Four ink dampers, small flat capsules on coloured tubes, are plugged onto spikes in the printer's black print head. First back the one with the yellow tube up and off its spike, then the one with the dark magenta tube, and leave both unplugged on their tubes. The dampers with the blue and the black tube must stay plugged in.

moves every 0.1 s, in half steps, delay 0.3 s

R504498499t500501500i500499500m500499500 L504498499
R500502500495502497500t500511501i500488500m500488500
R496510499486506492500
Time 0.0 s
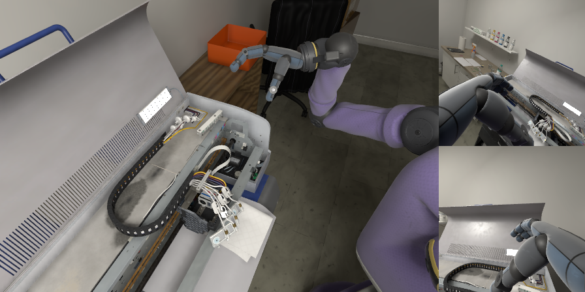C546 R516589386433559454426456551083t517489604i526592607m507592607e580643423 L556579267461546580589497545083t517511604i526408607m507408607e601610187

R491522498477510488500t500515501i500489500m500489500
R487534496473512485500t500513500i500489500m500489500
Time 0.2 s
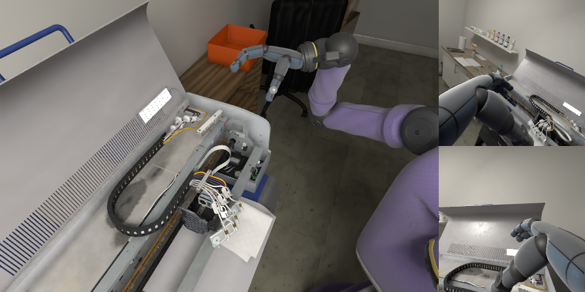C546 R516589386434559454426456551083t517490604i526591607m507591607e580643423 L556579267461546580589497545083t517511604i526408607m507408607e601610187

R483540495470514483500t500513500i500488500m500488500
R484542493470514481500t500513500i500488500m500488500
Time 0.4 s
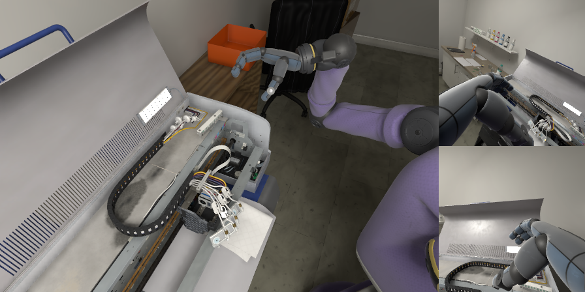C546 R515591386434558452426463556067t517499605i526582607m507582607e579643423 L556579267461546580589497545083t517511604i526408607m507408607e601610187

R486544492470514481500t500512500i500488500m500488500
R488544490470512483500t500510500i500488500m500488500
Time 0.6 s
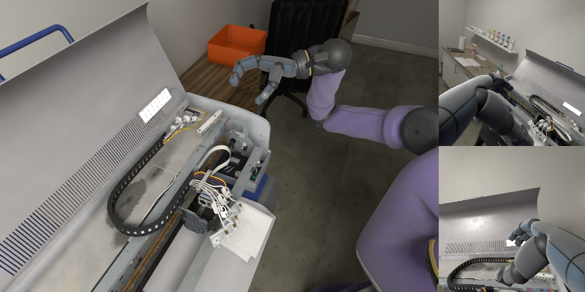C546 R513595386436556448427474563054t517507606i526576607m507576607e579645422 L556579267461546580589497545083t517511604i526408607m507408607e601610187

R488546488470512483500t500499500i500498500m500498500
R490546488470514481500t501508498i500493498m500496499
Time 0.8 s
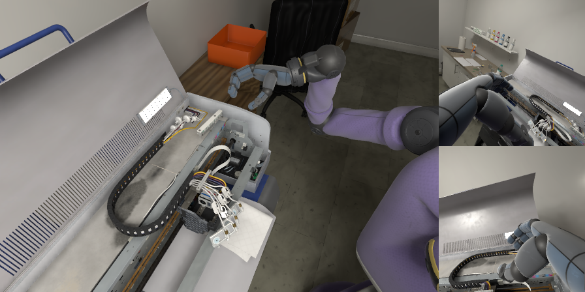C546 R511601385437555445429487569039t517514606i526569607m507569607e579647420 L556579267461546580589497545083t517511604i526408607m507408607e601610187

R492548487470514481500t500503500i500496500m500496500
R495548485470514483500t500503500
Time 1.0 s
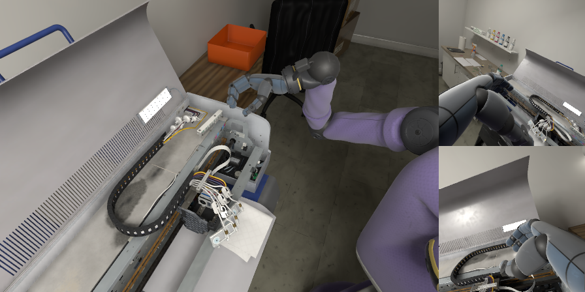C546 R509606384438552442432500573026t517519606i526561607m507561607e579650418 L556579267461546580589497545083t517511604i526408607m507408607e601610187

R496550480470514483500t500501500i500498500m500499500
R496548480470512483500t501515496i500489496m500494498e505526473
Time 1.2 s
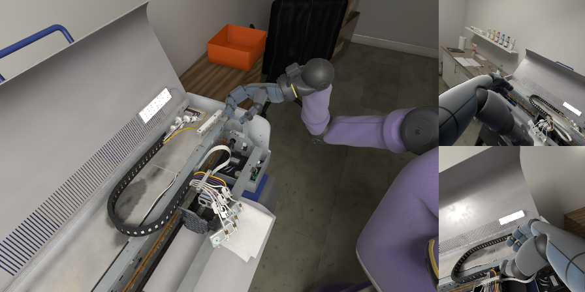C546 R507611382438550439436514576024t517521605i526561606m507561606e579653415 L556579267461546580589497545083t517511604i526408607m507408607e601610187

R498548480470512481500t500499500i500499500m500499500e512518486
R500548478470514481500t500506499i500494499m500497500e515514495
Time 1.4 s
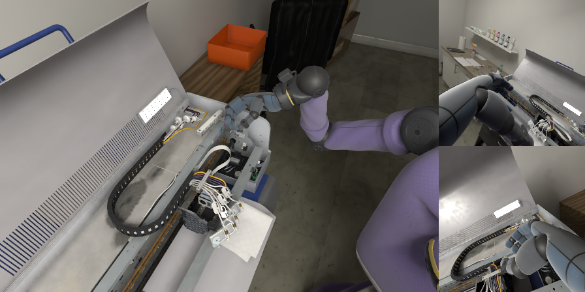C546 R507617381438546437442527577020t517522605i526558607m507558607e579657412 L556579267461546580589497545083t517511604i526408607m507408607e601610187

R501548475470514481500t499494502i500504501m500504501e512518488
R503544473470514483500e512516490
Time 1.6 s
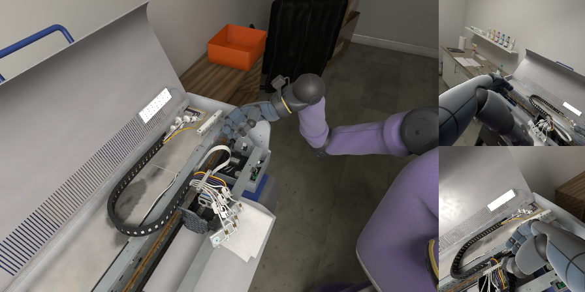C546 R506623378438543434448539576010t517528604i526554605m507554605e580660409 L556579267461546580589497545083t517511604i526408607m507408607e601610187

R505540471470512483500e512514490
R505536473470512483500e506518479
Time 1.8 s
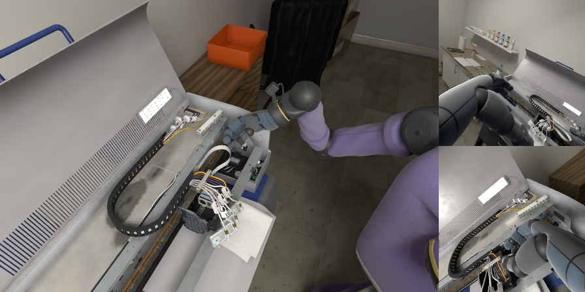C546 R505628376437540433455551573010t517527604i526554606m507554606e582662408 L556579267461546580589497545083t517511604i526408607m507408607e601610187

R505530475472512483500
R506522477477510486500t500499500
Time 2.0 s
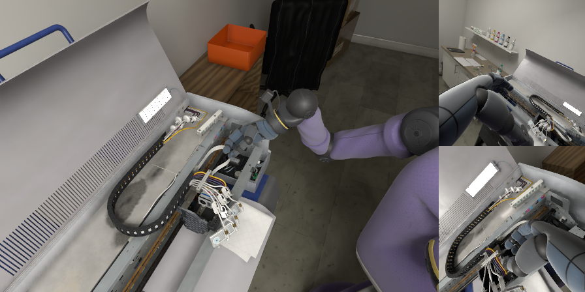C546 R506635372436535432464565567017t517524605i526557606m507557606e584664406 L556579267461546580589497545083t517511604i526408607m507408607e601610187

R503514483484506491500
R500510488
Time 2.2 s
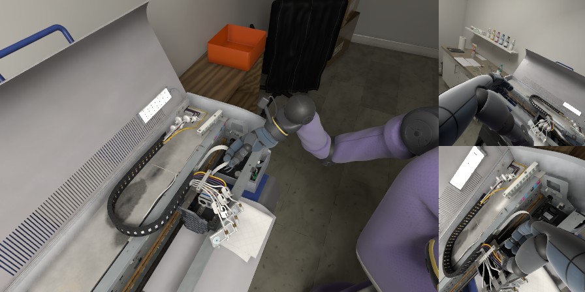C546 R506638370435532431470572562017t517524606i526557606m507557606e584666404 L556579267461546580589497545083t517511604i526408607m507408607e601610187

R499504492
R500500498
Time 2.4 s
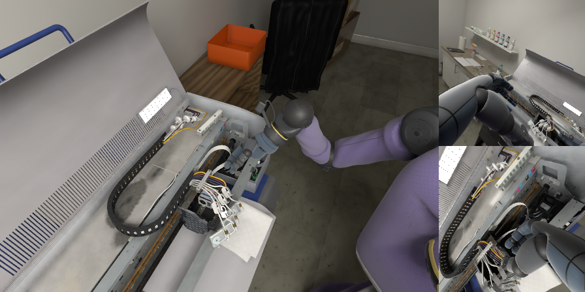C546 R506640367434530431476578557018t516524606i526557606m507557606e584668401 L556580267461546580589497545083t517511604i526408607m507408607e601610187

hold
hold
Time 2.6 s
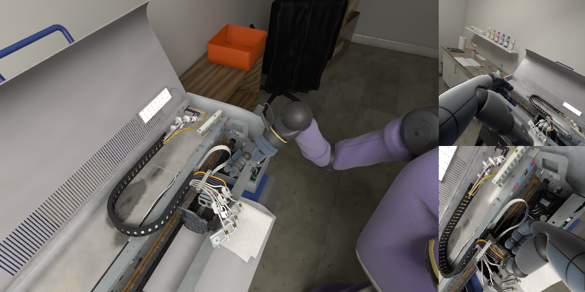C546 R505641366434529430477580556018t516523606i526557606m507557606e584669399 L556579267461546580589497545083t517511604i526408607m507408607e601610187

hold
hold
hold
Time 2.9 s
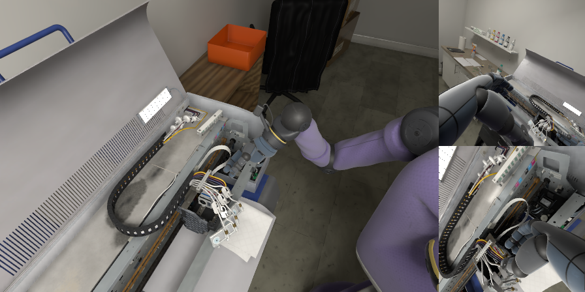C546 R505641366435530430477580556018t516523606i526557606m507557606e584669399 L556579267461546580589497545083t517511604i526408607m507408607e601610187

R504494499
R506494499
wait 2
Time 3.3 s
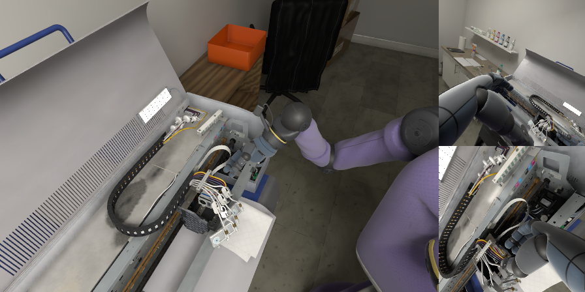C546 R505641366435530430477580556018t516523606i526557606m507557606e584669399 L556579267461546580589497545083t517511604i526408607m507408607e601610187

R500500500
R493508493500502500500
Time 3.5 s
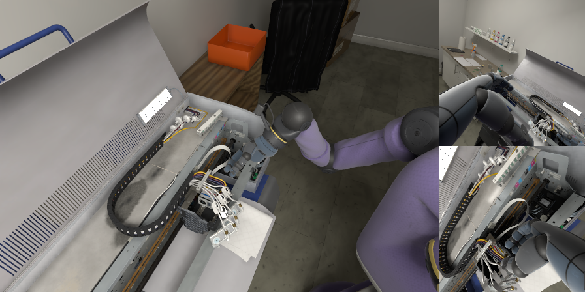C546 R506641366435530430477579556018t516523606i526557606m507557606e584669399 L556579267461546580589497545083t517511604i526408607m507408607e601610187

R485514486
R485512483500502502500
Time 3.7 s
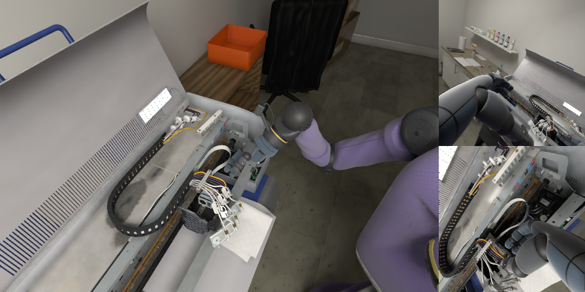C546 R506641366434530430476580556018t516523606i526557606m507557606e584669399 L556579267461546580589497545083t517511604i526408607m507408607e601610187

R488508482
R491504485
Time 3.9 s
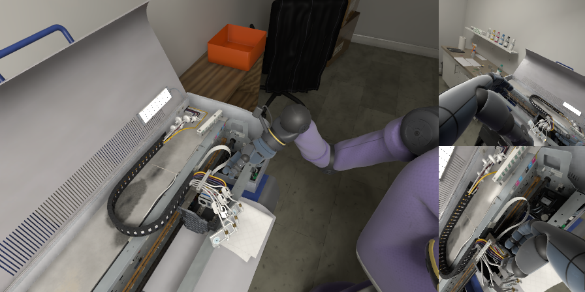C546 R504643365434530431477580556018t516523606i526557606m507557606e584669399 L556579267461546580589497545083t517511604i526408607m507408607e601610187

R494500489
R496500491
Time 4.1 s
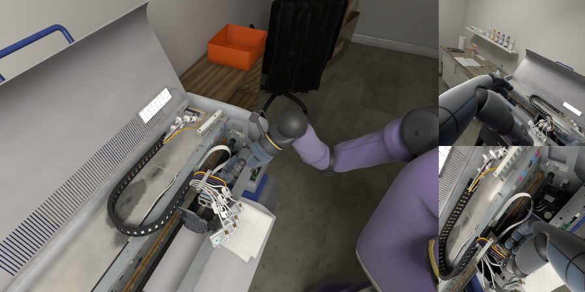C546 R502644363433529431477579556018t516523606i526557606m507557606e584670398 L556580267461546580589497545083t517511604i526408607m507408607e601610187

R497500494
hold
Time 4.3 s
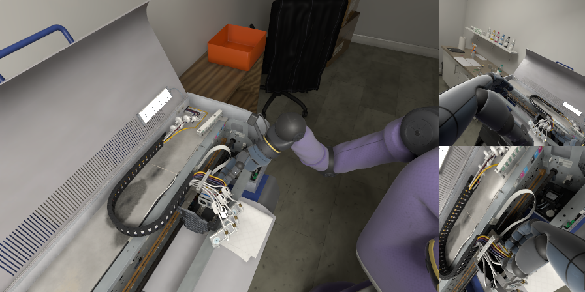C546 R501645362433529431477579556018t516523606i526557606m507557606e583670397 L556579267461546580589497545083t517511604i526408607m507408607e601610187

R502498498
hold
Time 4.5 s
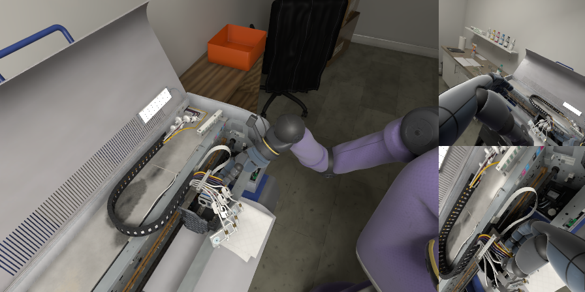C546 R500645361433529431477579556018t516523606i526557606m507557606e582670396 L556579267461546580589497545083t517511604i526408607m507408607e601610187

hold
hold
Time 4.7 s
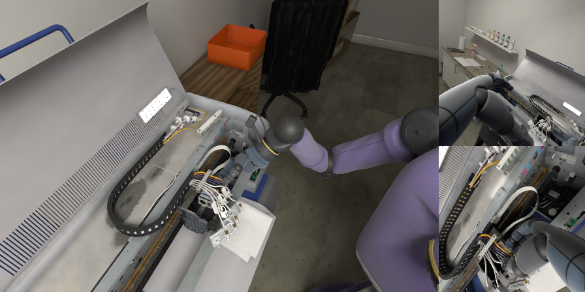C546 R500645361433529431477579556018t516523606i526557606m507557606e582670396 L556579267461546580589497545083t517511604i526408607m507408607e601610187

R502496500500500498500t500505500i500496500m500496500
hold
R502496500t500505500i500496500m500496500
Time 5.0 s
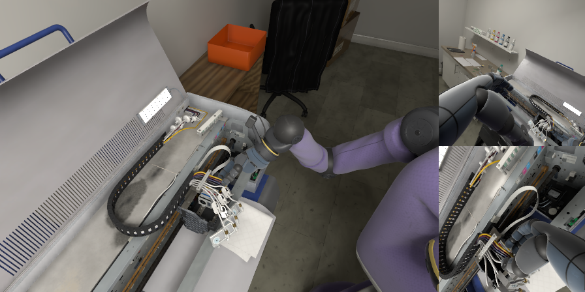C546 R500645360433529431477579556018t516523606i526557606m507557606e582670396 L556579267461546580589497545083t517511604i526408607m507408607e601610187

Rt500504500i500496500m500496500
R502494502500500498500t500504500i500496500m500496500
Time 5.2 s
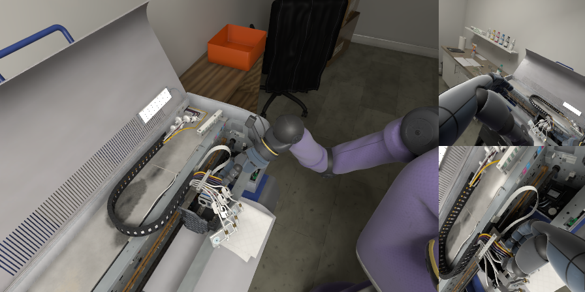C546 R500645360434530431478580556015t516525606i526555606m507555606e582670396 L556579267461546580589497545083t517511604i526408607m507408607e601610187

R504494501497500494500t500502499i500499500m500499500
R504494501494500489500t501506498i500496498m500498499
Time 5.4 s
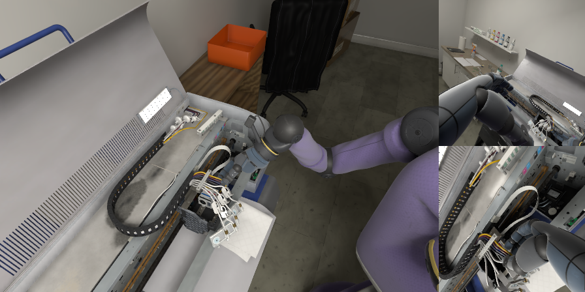C546 R500645360434530431478580556008t517529606i526553606m507553606e582670396 L556579267461546580589497545083t517511604i526408607m507408607e601610187

R502492500493500485500t500501500i500499500m500499500
R504488499490498481500t500504499i500497499m500498500e472476513
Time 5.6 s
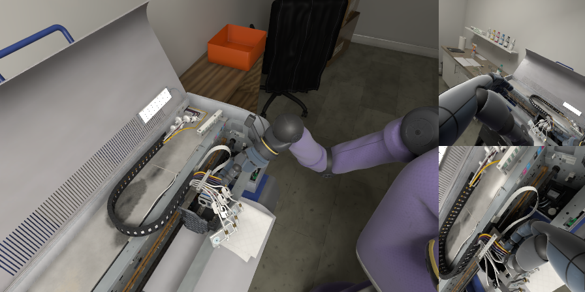C546 R500645361434530431479580556005t517530606i526551606m507551606e581669396 L556579267461546580589497545083t517511604i526408607m507408607e601610187

R504488501487498476500t501506498i500494498m500497499e470466526
R505486503487500474500t501508497i500492497e468464526
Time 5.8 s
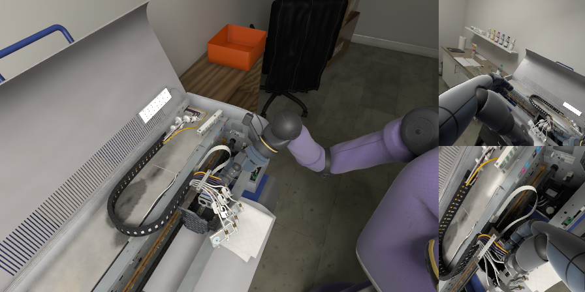C546 R500645361435532431483583554003t517532605i526551606m507551606e580669395 L556579267461546580589497545083t517511604i526408607m507408607e601610187

R505486503489500474500m500497499e470464522
R502488502489500474500t501506498e471464522
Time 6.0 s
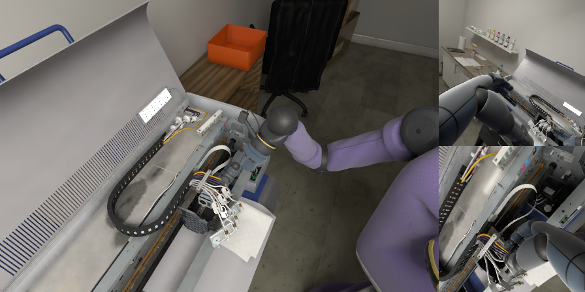C546 R500644361438534429489586550003t517533605i526552607m507552607e577667396 L556580267461546580589497545083t517511604i526408607m507408607e601610187

R502488500487500474500e475466521
R502490502490500479500e483472515
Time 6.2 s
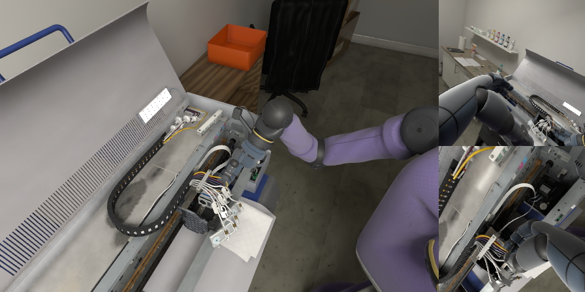C546 R500643361442537427498589546000t517534604i526550606m507550606e574663399 L556580267461546580589497545083t517511604i526408607m507408607e601610187

R502490502493498487500e488480510
R504492499497500494500e493490505
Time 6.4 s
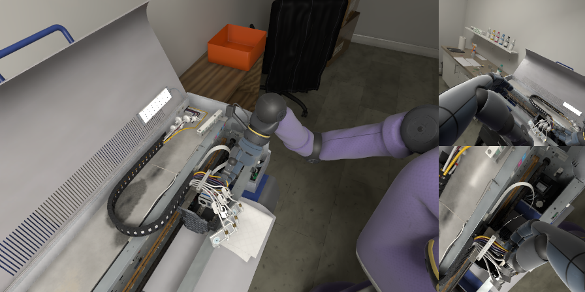C546 R500642361446539426508590542000t517534604i526550606m507550606e571659402 L556580267461546580589497545083t517511604i526408607m507408607e601610187

R504494499498500498500
hold
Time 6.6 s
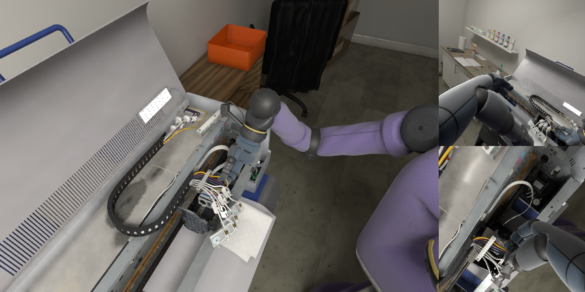C546 R500641361449540424514591539000t517534604i526550606m507550606e569656404 L556579267461546580589497545083t517511604i526408607m507408607e601610187

hold
R504496499
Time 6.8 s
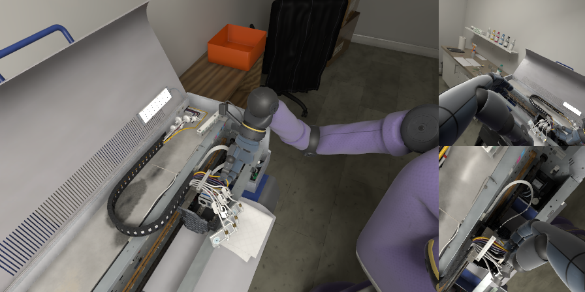C546 R500641361449541424516591538000t517534604i526550606m507550606e568655404 L556580267461546580589497545083t517511604i526408607m507408607e601610187

hold
Rt501504499i500495498m500498499
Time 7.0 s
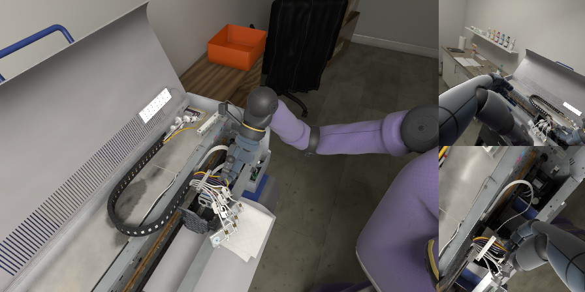C546 R500641361450540423516591537000t517534604i526550606m507550606e568655404 L556579267461546580589497545083t517511604i526408607m507408607e601610187

Rt500498500i500500499m500502499
Rt500491501i500505500m500506500
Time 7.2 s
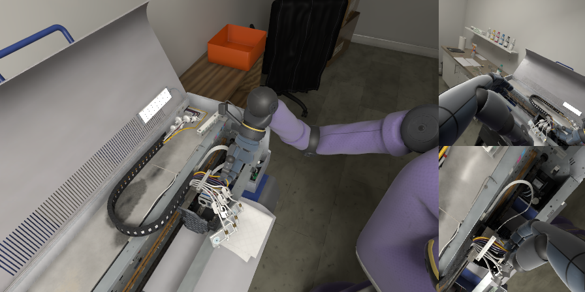C546 R500641361450540423516591537000t517534604i526550606m507550606e568655404 L556579267461546580589497545083t517511604i526408607m507408607e601610187

Rt500489501i500506500m500506500
Ri500506500m500506500
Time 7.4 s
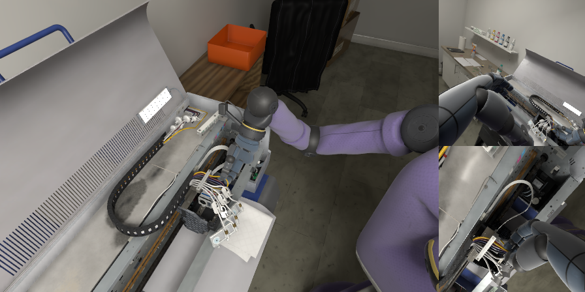C546 R500641361450540423516591537001t517534604i526551606m507551606e568655404 L556579267461546580589497545083t517511604i526408607m507408607e601610187

Ri500502500m500504500
hold
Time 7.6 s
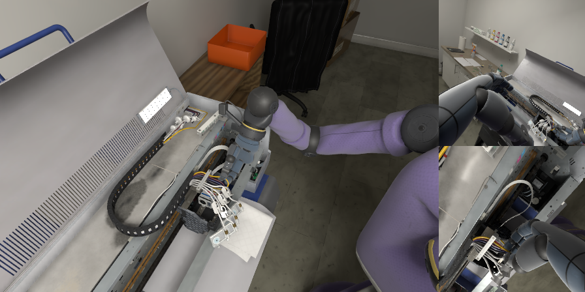C546 R500641361450540423516591537008t517530605i526554606m507554606e568655404 L556579267461546580589497545083t517511604i526408607m507408607e601610187

hold
R504498499503500506500e506498509
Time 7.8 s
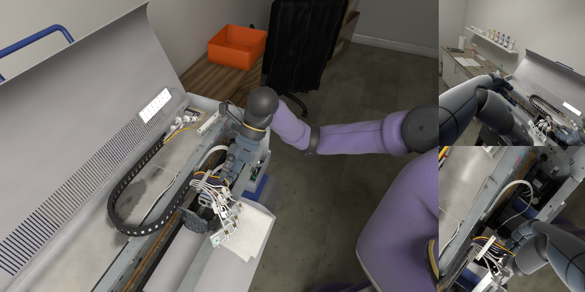C546 R500641361450540423516591537018t517524605i526557607m507557607e568655404 L556579267461546580589497545083t517511604i526408607m507408607e601610187

R504502499509500517500e519494527
R504506499513500524500m500499500
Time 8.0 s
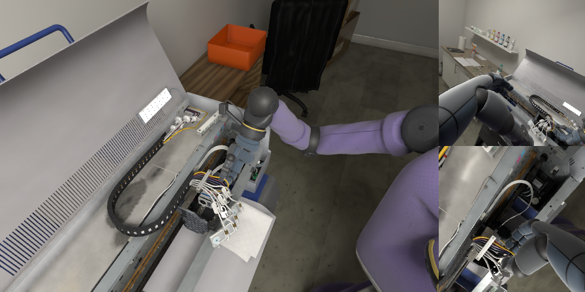C546 R500641361450540423516591537019t517523605i526558607m507558607e568655404 L556579267461546580589497545083t517511604i526408607m507408607e601610187

R506508499514500530500e535508522
R504508499514500532500e537516513
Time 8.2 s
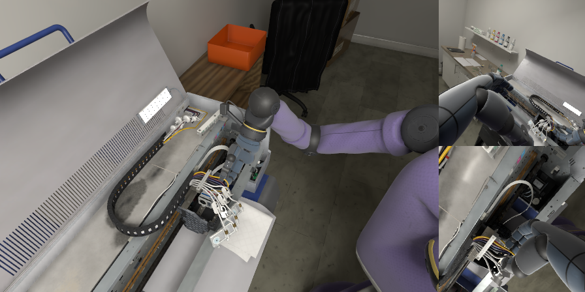C546 R500641361448540424513591539019t517523605i526558607m507558607e569655405 L556580267461546580589497545083t517511604i526408607m507408607e601610187

R502508500516500534500e535526500
R500506498514502530500
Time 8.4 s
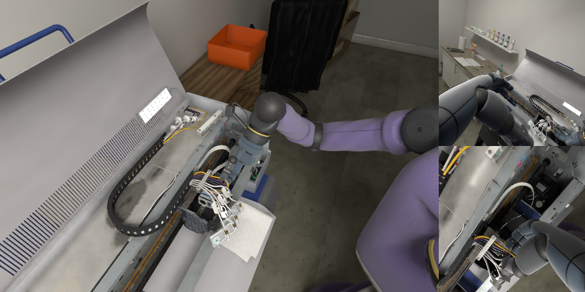C546 R500642361444538426503590544019t517523605i526558606m507558606e572654408 L556579267461546580589497545083t517511604i526408607m507408607e601610187

R497504496511502524500
R497502494507500517500
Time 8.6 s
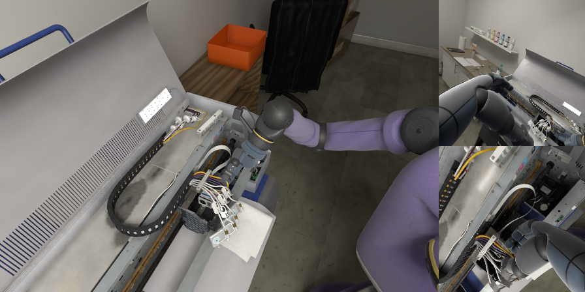C546 R500643361440535428492587549018t517523605i526557606m507557606e576656410 L556579267461546580589497545083t517511604i526408607m507408607e601610187

R497500494504500509500
R497498496503500506500
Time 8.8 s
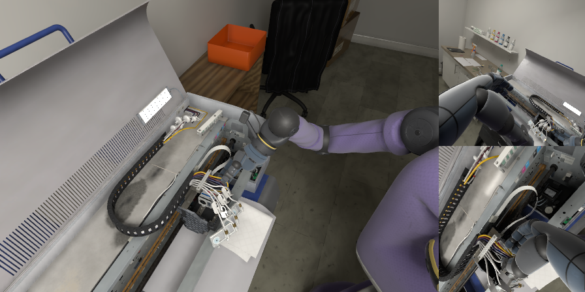C546 R500644361436532430483583554018t517523605i526557606m507557606e579659410 L556580267461546580589497545083t517511604i526408607m507408607e601610187

R497496496
hold
